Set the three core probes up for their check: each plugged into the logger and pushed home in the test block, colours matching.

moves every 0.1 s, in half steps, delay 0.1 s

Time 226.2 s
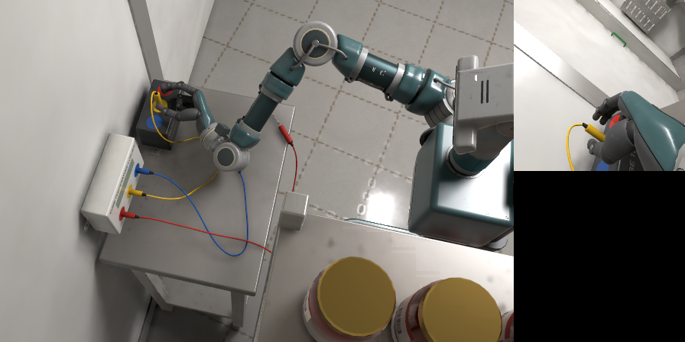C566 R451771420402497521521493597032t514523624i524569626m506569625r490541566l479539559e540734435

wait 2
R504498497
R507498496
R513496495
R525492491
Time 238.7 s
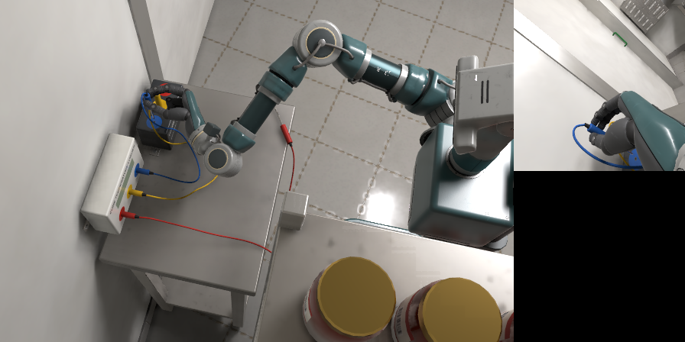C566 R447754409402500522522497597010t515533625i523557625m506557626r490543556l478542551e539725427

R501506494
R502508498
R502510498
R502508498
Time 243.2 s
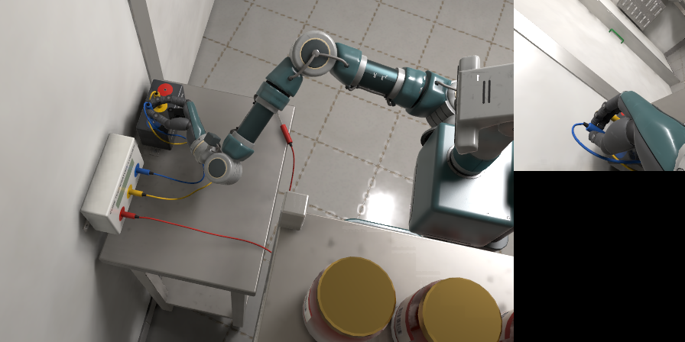C566 R447764409402500522522498598008t517535624i523557625m507557625r490543556l478542551e537732426

R503518495
R501522496
R501524496i494479489
hold
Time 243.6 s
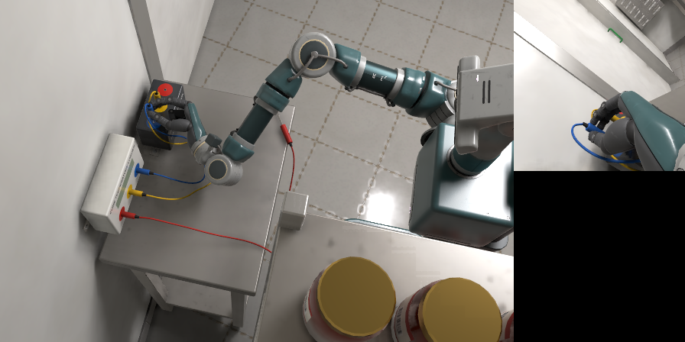C566 R447766409403499522522499598007t517534625i525556625m507557625r490543556l478542551e537733425

hold
hold
R501510496t503546472i495477488m497476485
R501514496t503548470i495476487m497475484
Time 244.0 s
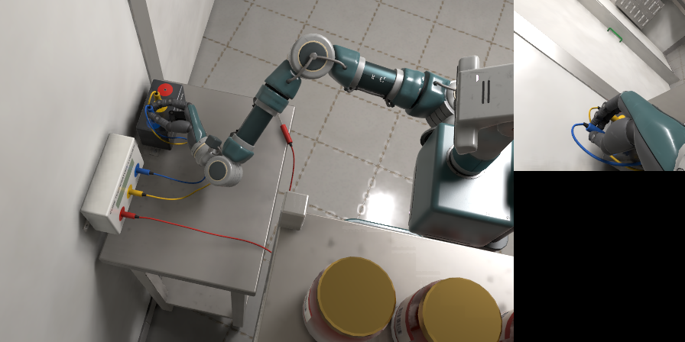C566 R447768409402499522522499598007t517534625i523556625m507557625r490543556l478542551e536734425

R501516496m497474483
R501518496
R501520496
R501520496
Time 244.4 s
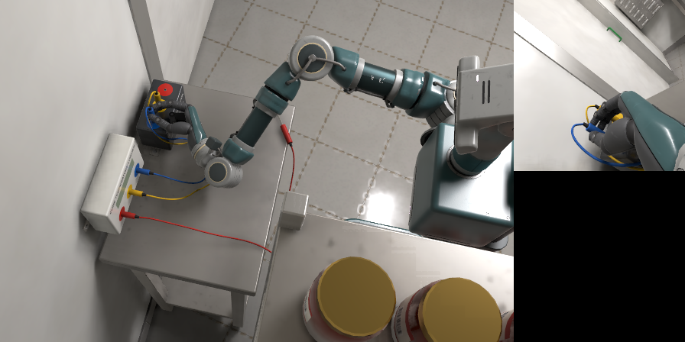C566 R447770409402499522522499598007t517534624i525556625m506557625r490543556l478542551e536735425

R503520495
R503520495
R503518495
hold
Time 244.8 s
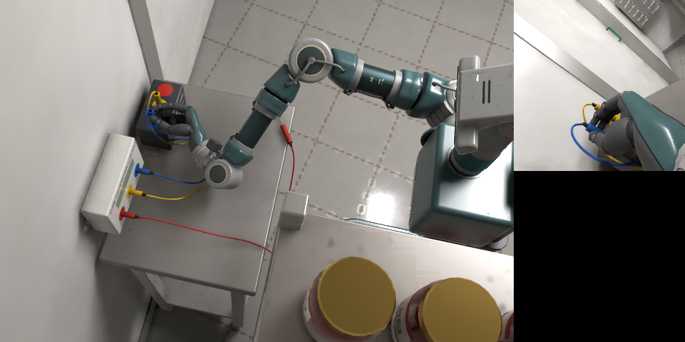C566 R448771409403498522522499597007t517535624i525556625m507557625r490543556l478542551e536737425

hold
R501510496t501544474i495479489m498476485
R501504496t500541478i495480491m498478487
R501500496t499539480i496481492m498479488
R504498497t500537481i498482491m499480488
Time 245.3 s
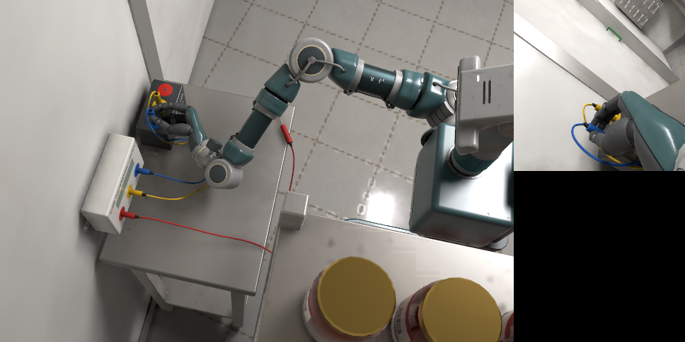C566 R447771409402499522522499598007t516535624i522557625m506557625r490543556l478542551e536736425

R502496498t499535483i498482492
Ri497483492m499481489
R504496497t499534484i498484493
hold
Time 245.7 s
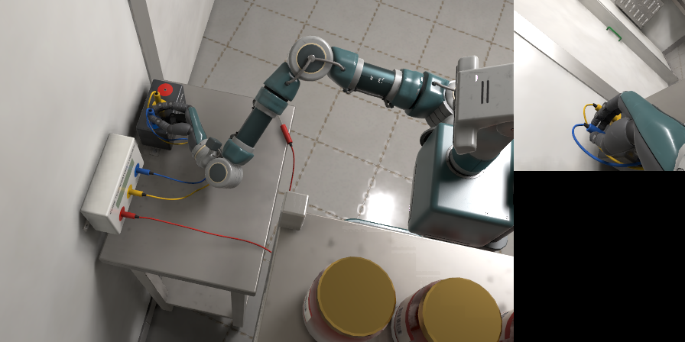C566 R447771409402500522522499598008t515534624i523556625m505557625r490543556l478542551e536736425

hold
Rt499526489i497489495m501485492
Rt499509498i498496499m501495498
Rt500499500i499501500m500501500
R501498496i500502500m499502500
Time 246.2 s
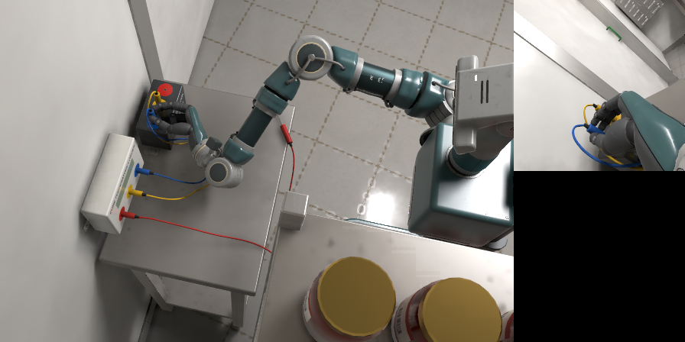C566 R448771409402500522522500598009t514532625i524556625m505557626r490543556l478542551e536735426

Rt500499500i500502500m499502500
Rt500499500i500502500m499502500
Rt500495499i500505500m500505500r500499501l500499501
Rt501492499i500512500m501511499r500499502l500500503
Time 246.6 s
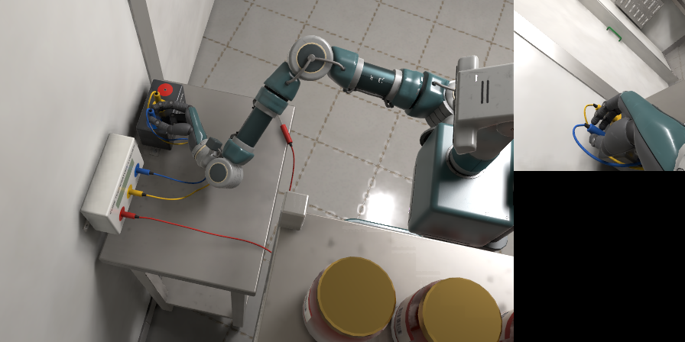C566 R448771409402500522522499598014t514531625i524559625m504560626r490543556l478542551e536735425

Rt501494499i500509500m502508499r500498506l500499503
Rt501497500i500505500m502505500r500499504l501497504
Rr500498504l501498505
Rr500498503l500500503
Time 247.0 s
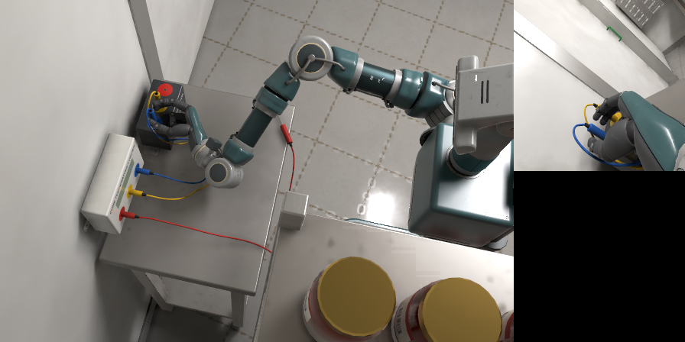C566 R448771409402500522522499598030t515524624i524569625m506569625r490541561l478539555e536735425

Rr500499503l500501503
Rl500500502
R504498497r500500502
R507496496r500501501
R513494495r500501501l501500500
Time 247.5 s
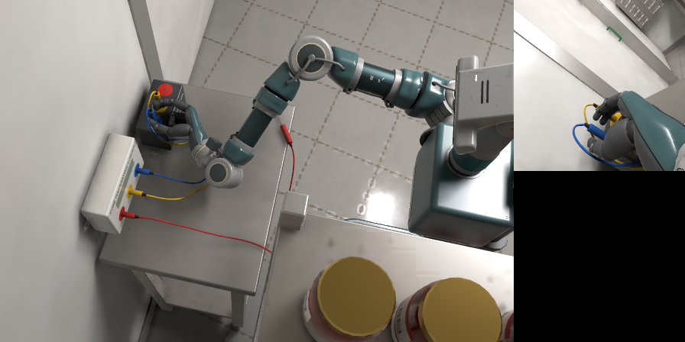C566 R448771409402500522522499598030t515524624i524569625m506569625r490539565l478539559e536735425

R525492493r500501501
R535490491502498498500
R543490491502496491500
R546492495505492485500
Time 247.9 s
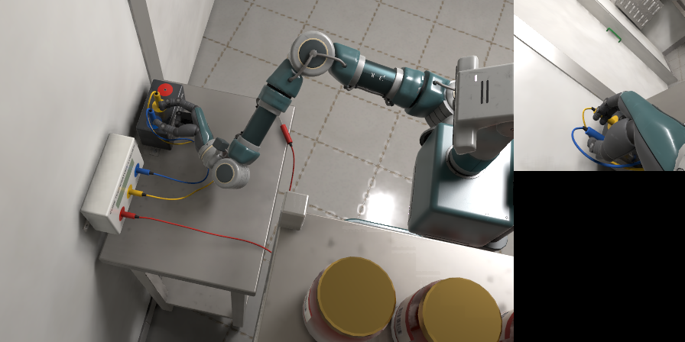C566 R452769408402501521521499598030t515524624i524569625m506569625r490540566l479539559e537733427

R547494499509488476500
R543496501512484469500
R540500504514480460500
R536504507515476454500
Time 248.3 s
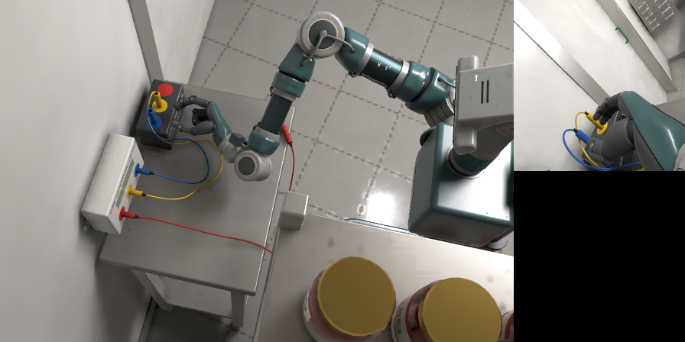C566 R462769407402516513512490599030t515524624i524569625m506569625r490540566l479539559e542725435

R536504507514476450500
R534504507516476450500
R534504507517474452500
R534506507517472454500
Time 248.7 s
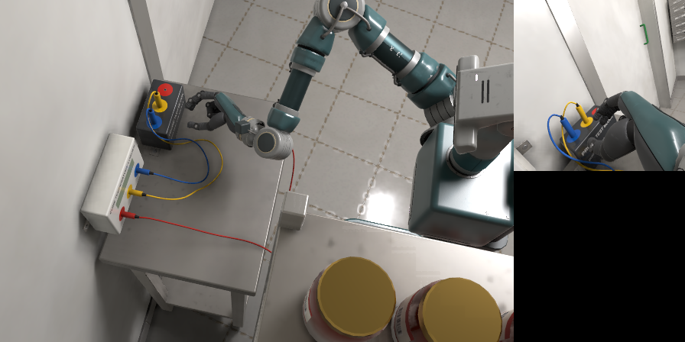C566 R470771409413549500488478597030t515524624i524569625m506569625r490540566l479539559e551715445

R538508509519470455500
R540508508520468457500
R540510508518466458500e550490547
R543510510518464460500e549504551
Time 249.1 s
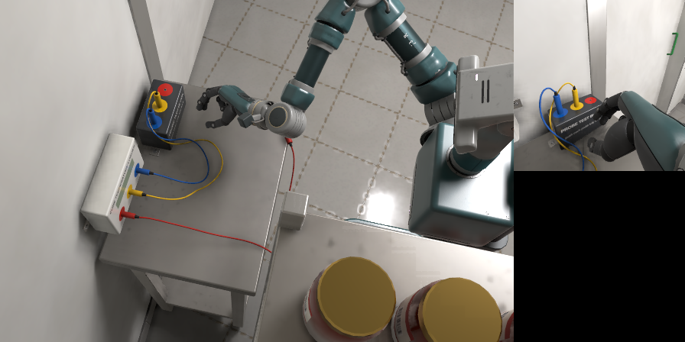C566 R479774411435576492459474588030t515524624i524569625m506569625r490540566l479539559e562707453

R543512510519462462500e548516554
R544512507519458463500e546512546
R545516509520456467500e546518546
R547514509518454470500e546526546
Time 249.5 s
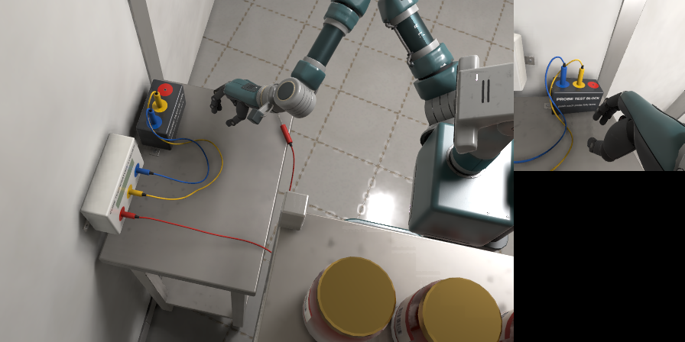C566 R489778413463592489430480568030t515524624i524569625m506569625r490540566l479539559e572709463

R547516511515452473500e551522543
R549516509514450477500e551528541
R551516508513448481500e551538543
R551518510513448483500e553534538
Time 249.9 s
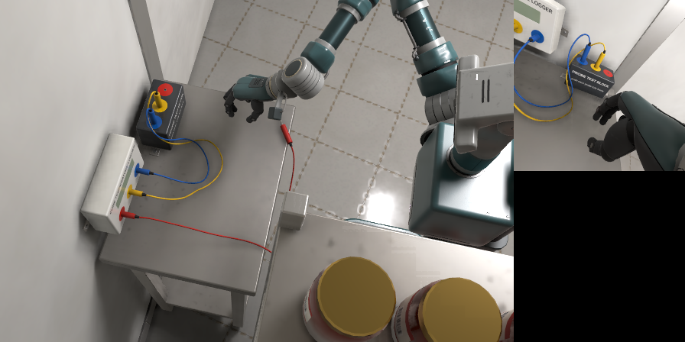C566 R500781416486599491408490537030t515524624i524569625m506569625r490540566l479539559e583714472

R553518510512446487500e556532534
R555518507510444490500e559548537
R555518509507444494500
R553518512506448499500
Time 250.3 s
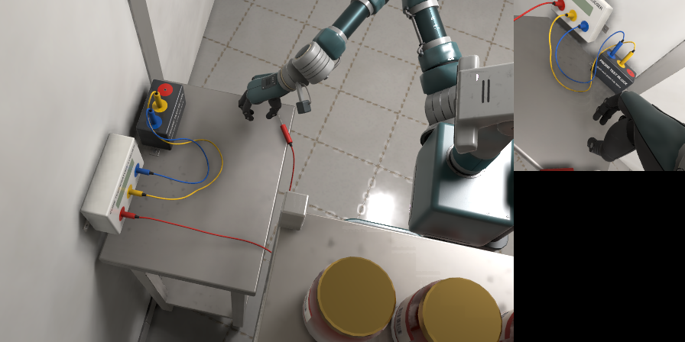C566 R512785418499600496400499497030t515524624i524569625m506569625r490540566l479539559e594722480

R547514509504454501500
R538510505504462501500
R527508503504474499500
R516506501502484500500
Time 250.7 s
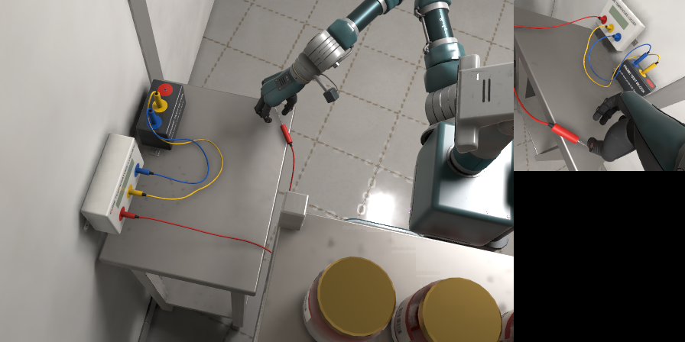C566 R522788421500600499407499464030t515524624i524569625m506569625r490540566l479539559e606730485

R508504498500492500500
hold
hold
R502498498
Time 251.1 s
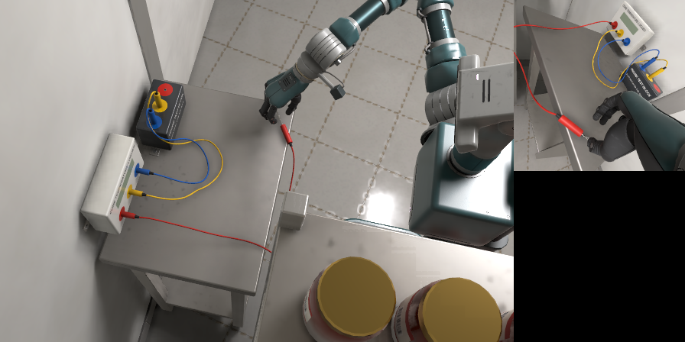C566 R524790421500600500410500457030t515524624i524569625m506569625r490540566l479539559e608732486

Rt500497500i500503500m500503500
R506504491
R508510480
R514518469502500500500
R518524460
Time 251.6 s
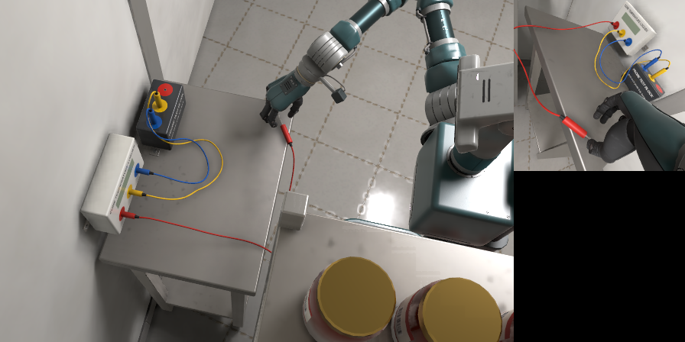C566 R525791419500600500410500457036t515522624i524572625m506572625r490540566l479539559e608732486

R518528460500502500500
R514526467500502500500
R509522476e483498497
R507518482e487496497
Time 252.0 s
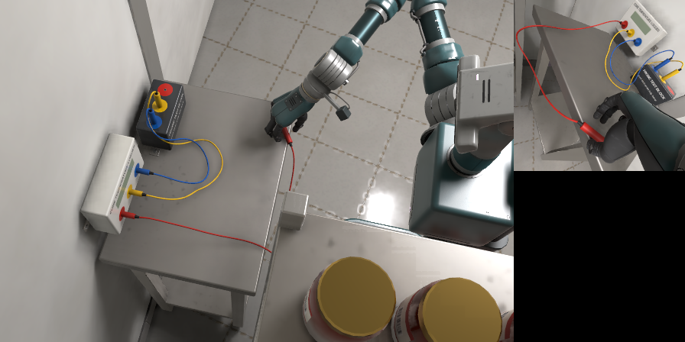C566 R528797412500600500409500458036t515521624i524572625m506572625r490540566l479539559e603731485

R506514489e494504499
R505510493e498512500
Re502510502
hold
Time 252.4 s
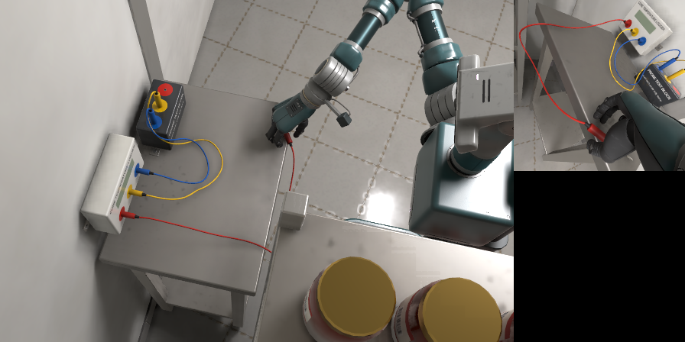C566 R529800410500600500409500458036t515521624i524572625m506572625r490540566l479539559e600732484

hold
R502502498
hold
R502502498
Ri500501500
Rm501501500
hold
Rt500503500i500499500m500498500
Rt500505500i500497500m500496500
hold
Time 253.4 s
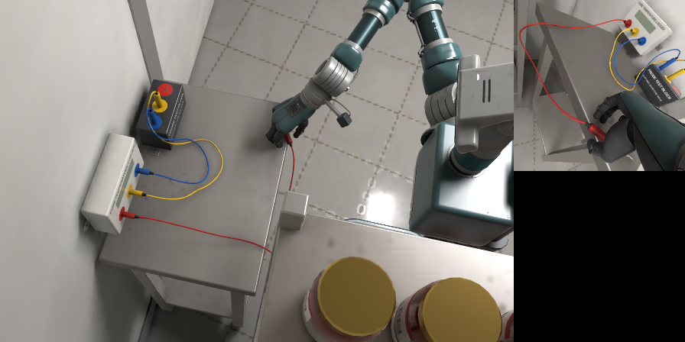C566 R529800410500600500409500458034t515523624i524572625m506571625r490540566l479539559e600732484

R502502498t500504500i500496500m500496500
Rt500504500i500496500m500496500
Rt500504500m500496500
Rt500504500i500496500m500496500
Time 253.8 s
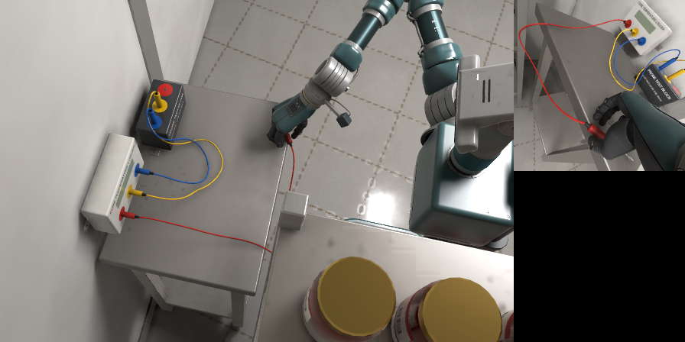C566 R529800410500600500409500458024t515528624i524569625m506566625r490540566l479539559e600732484

Rt500504500i500496500m500496500
Ri500496500m500496500
Rt500504500i500495500m500496500
Rt500504500i500495500m500496500
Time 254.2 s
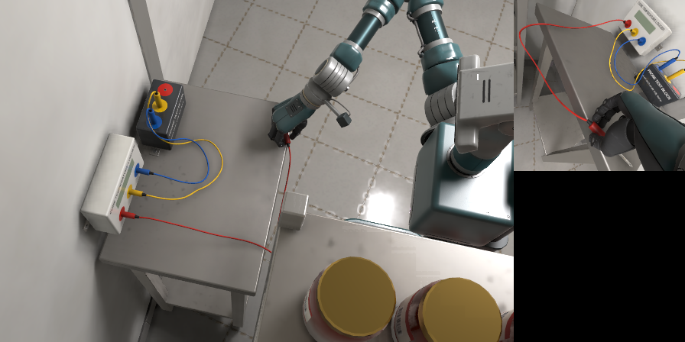C566 R529800410500600500409500458016t515533624i524566625m506561625r490540566l479539559e600732484

Rt500504500i499495500m500495500
Rt500501500i499499500m500499500
Rt500508497i499495498m500497498r500500499l500500499
Rt501517494i499492497m499494496r500500497l500500497
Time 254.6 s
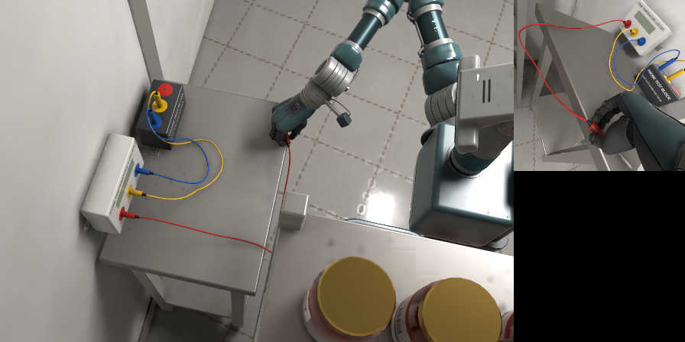C566 R529800410500600500409500458013t515533625i524564626m507559626r490540566l479539559e600732484

Rt502522491i498489496m499491495
Rt502520492r500500497
Rm500490496r500500497l501501498
Rl501501498
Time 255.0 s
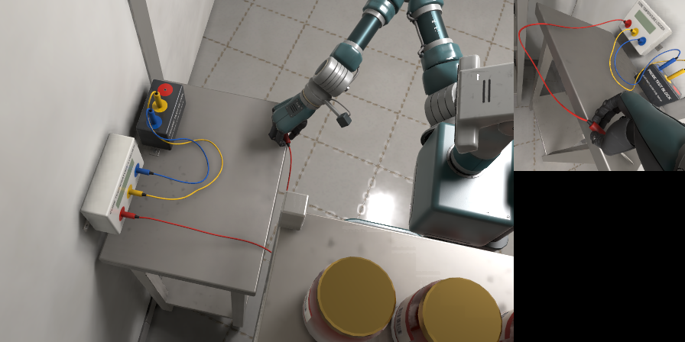C566 R529800410500600500409500458010t515536624i523563625m506559625r490540562l479539556e600732484

Rr500500497l501501498
Rl500500498
Ri499491497r500501497l500500498
R502500498
R500494498m499489495r500501498l500501498
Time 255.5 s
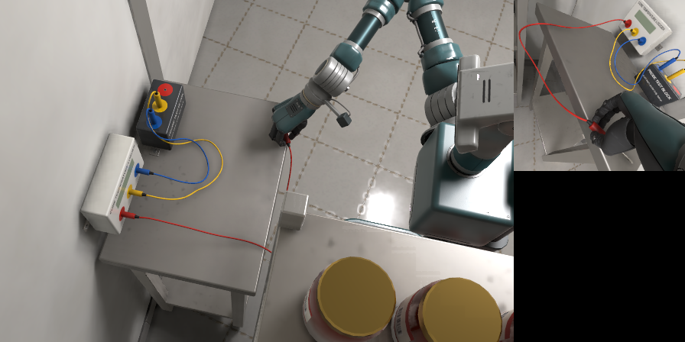C566 R529800410500600500409500458010t515536624i523562625m507559625r490540559l479540553e600732484

R498484498
R494474499
R488466500500506502500r499501499l500501499
R480458502499514504500
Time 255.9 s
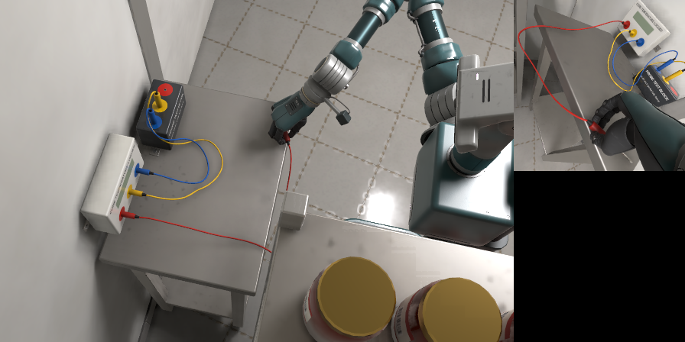C566 R528797410500600500409500458010t515536624i524562625m507559625r490541557l478541552e600731484

R471454506497522507500
R465452509496530511500
R457454511493540514500
R453458511491548516500
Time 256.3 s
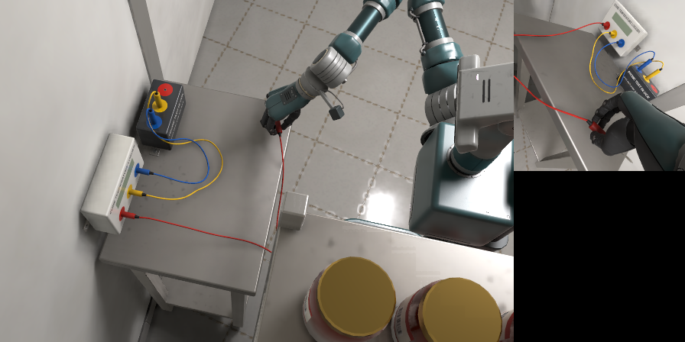C566 R522787412495600499404495473010t515536624i524562625m507559625r490542556l478542551e599728483

R451462512491550518500e476482491
R452462514490552520500e471480486
R454460513486552521500
R453462511484550522500
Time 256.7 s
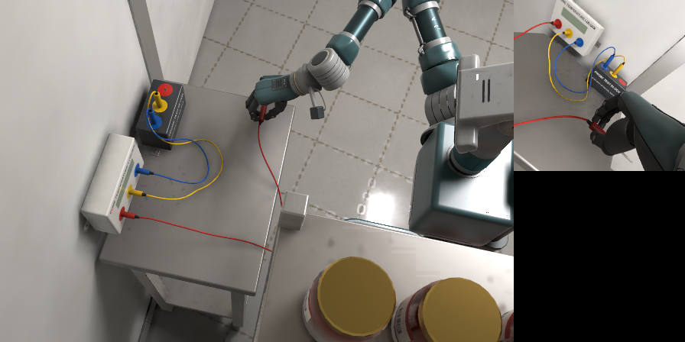C566 R510779415481598496402482510010t515536624i524562625m507559625r490542556l478542551e594724481

R453464511484548524500
R453462511483546526500
R455464511481544528500
R456464513480544531500
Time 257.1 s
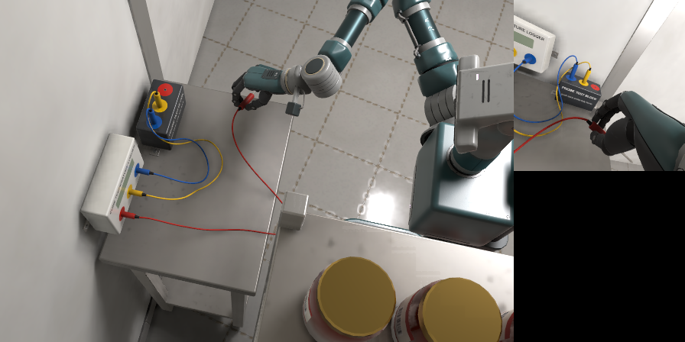C566 R499771418462592494417469546010t515536624i524562625m507559625r490542556l478542551e586723477

R457466511480542533500
R457466511481538537500e461500479
R457468511479536539500t503519493i499491498m498488494r500501499
R459468510480534541500
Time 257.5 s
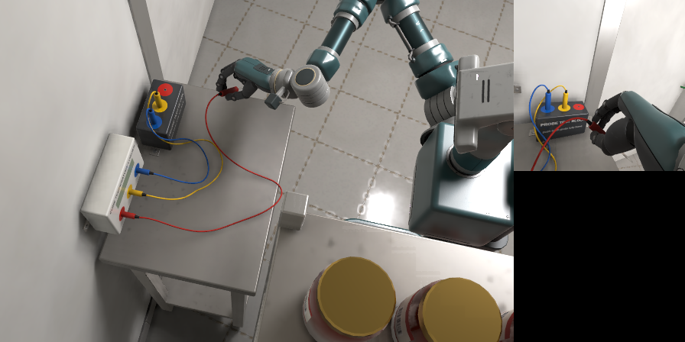C566 R488763421440580496444461574010t515536624i524562625m507559625r490542556l478542551e577723473

R459470510480532543500
R459470508481530545500
R461474508481526545500e459506470
R462474506483522546500e462484463
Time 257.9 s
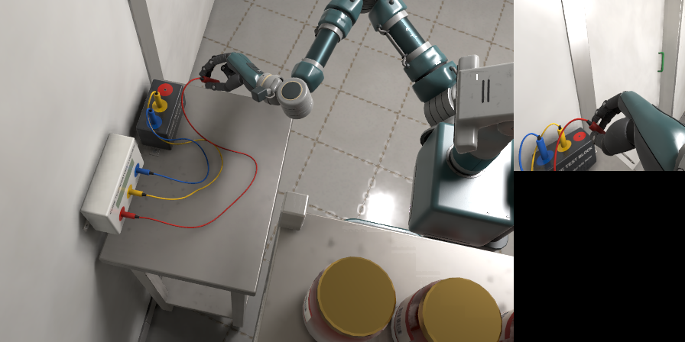C566 R478755424418556503477462589010t515536624i524562625m505559625r490543556l478542551e568726468

R462474506484522550500e460474455
R461476508484520550500e459470447
R461482508485518546500m500489495e461476447
R461486508488516539500e461486447
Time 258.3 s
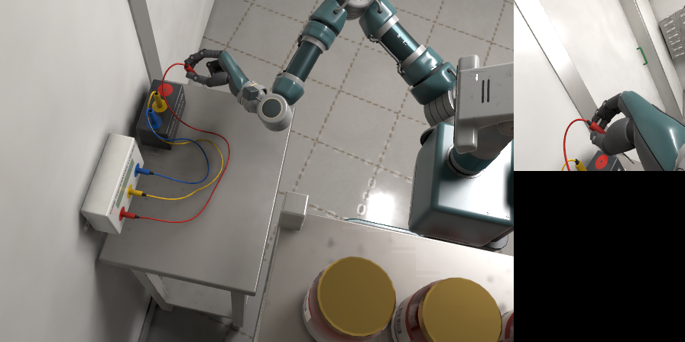C566 R468749426404525512504471595010t515536624i524562625m505559625r490543556l478542551e559721458

R462496506490512531500e464496452
R462504506492508522500e469500459
R469512506497504513500e478506472
R476514505499502504500e485514485
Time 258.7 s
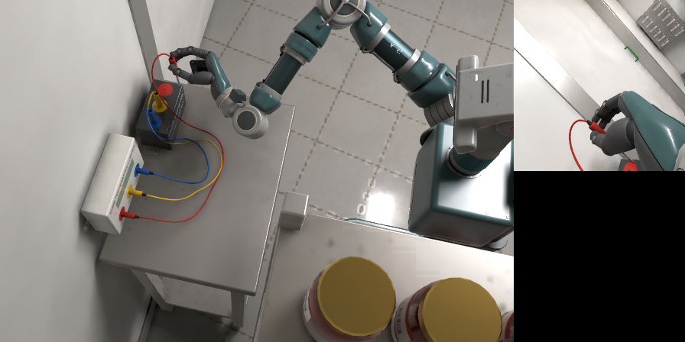C566 R459747429402502520519481596010t515536624i524562625m506559625r490543556l478542551e551719448

R484510501
R491506498
R497504496
hold
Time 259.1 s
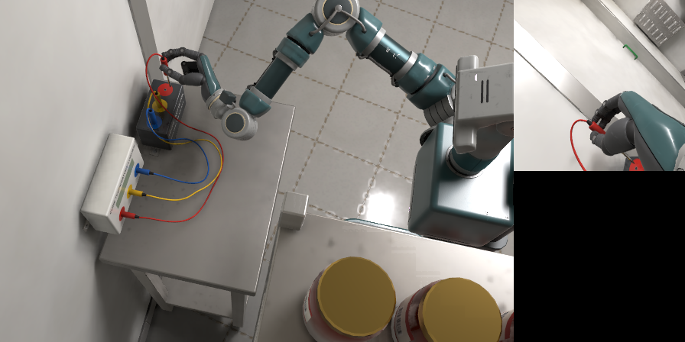C566 R455750430402500521520482596010t515536624i524562625m506559625r490543556l478542551e549721445

R502498498
hold
R502498500
R500504500500500502500
R498510500501500504500
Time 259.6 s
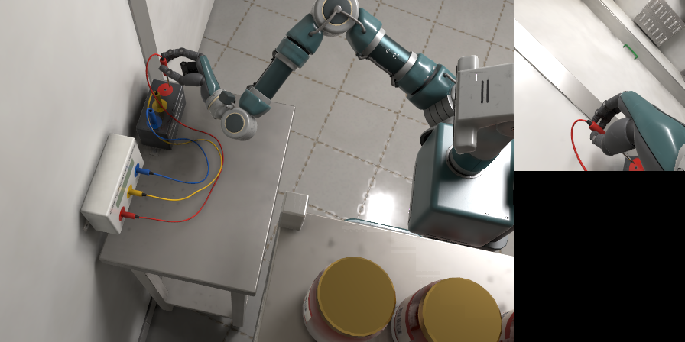C566 R455750430402500521520482596010t515536624i524562625m506559625r490543556l478542551e549721446

R495518503499500504500
R493520506499500504500
R491518508
R493512506500500502500
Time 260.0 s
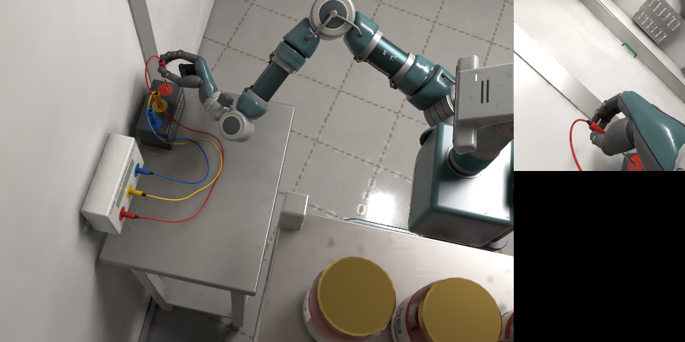C566 R453754431402498520521483596010t515536624i524562625m506559625r490543556l478542551e548724445

R493508506
R495508503e494504493
R498508500e494502493
R502510498e495504495
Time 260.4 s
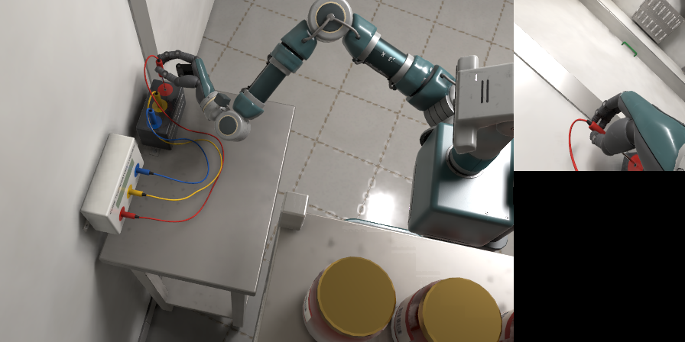C566 R451756433402497521521483596010t515536624i524562625m506559625r490543556l478542551e547726445

R503512495
R503510495
R503508495t499518493
hold
hold
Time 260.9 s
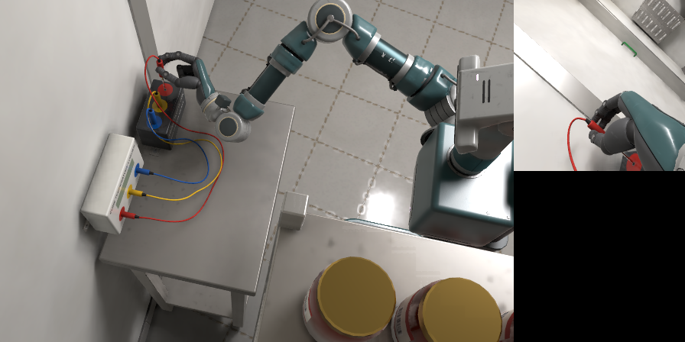C566 R452757433402496521521483596010t518536624i524562626m506559625r490543556l478542551e546726444

hold
R502504498
R501500496t497517493
R503498495
R503498495
R505498495
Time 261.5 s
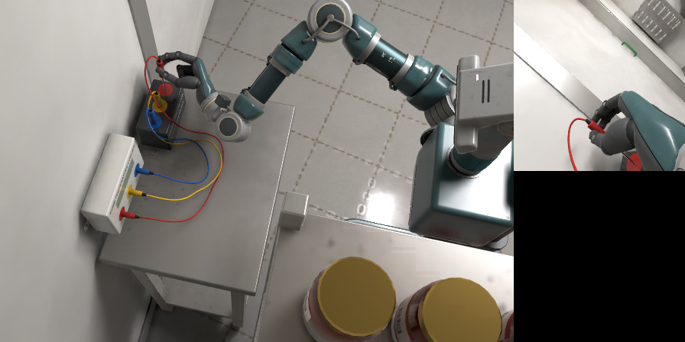C566 R452756432402497520521483596010t517536624i524562625m506559625r490543556l478542551e546725444

hold
R504500497
R502504498
R502506498
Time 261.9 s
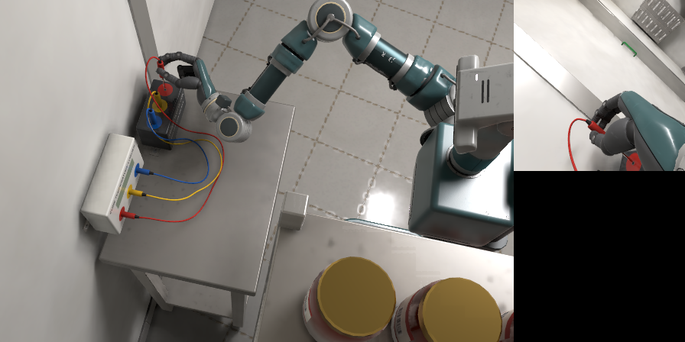C566 R452756432402497521521483596010t516536624i524562625m506559625r490543556l478542551e547725444

R502508498
R502512498
R502514498
Rt496518493m500490495
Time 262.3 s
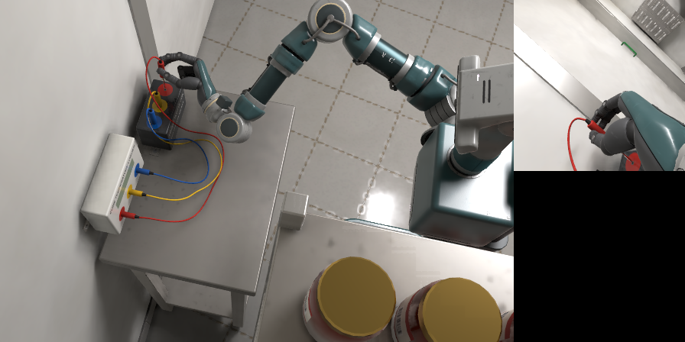C566 R452757432402496521521483596010t517536624i524562625m506559625r490543556l478542551e546726444

hold
hold
R499506496
R499500496t494517494
R502496498
